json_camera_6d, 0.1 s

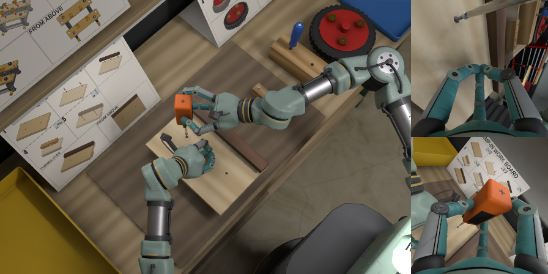R -49 -63 1199, -91 0 41, 15 -93 33, 58, tips 0 -20 144, 33 32 148, -33 32 148. L 7 45 1330, 49 -21 84, 21 -91 -35, 0, tips 0 8 146, 6 -4 147, -7 -3 147. Base. Camera 1345, 0 -37 -93
{"right": {"position": [-0.049, -0.063, 1.199], "rotation": [-0.381, -0.360, -0.852, 0.148, -0.933, 0.328], "gripper": 0.058, "thumb": [0.000, -0.020, 0.144], "index": [0.033, 0.032, 0.148], "middle": [-0.033, 0.032, 0.148]}, "left": {"position": [0.007, 0.045, 1.330], "rotation": [-0.844, -0.351, 0.406, 0.211, -0.912, -0.351], "gripper": 0.000, "thumb": [0.000, 0.008, 0.146], "index": [0.006, -0.004, 0.147], "middle": [-0.007, -0.003, 0.147]}, "base": [0.000, 0.000, 0.000]}

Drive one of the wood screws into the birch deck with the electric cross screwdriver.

{"right": {"position": [-0.049, -0.063, 1.198], "rotation": [-0.383, -0.361, -0.851, 0.148, -0.933, 0.329], "gripper": 0.042, "thumb": [0.000, 0.009, 0.124], "index": [0.023, 0.009, 0.145], "middle": [-0.023, 0.011, 0.145]}, "left": {"position": [0.007, 0.045, 1.330], "rotation": [-0.844, -0.351, 0.406, 0.211, -0.912, -0.350], "gripper": 0.000, "thumb": [0.000, 0.005, 0.145], "index": [0.001, -0.001, 0.144], "middle": [-0.003, -0.001, 0.144]}, "base": [0.000, 0.000, 0.000]}
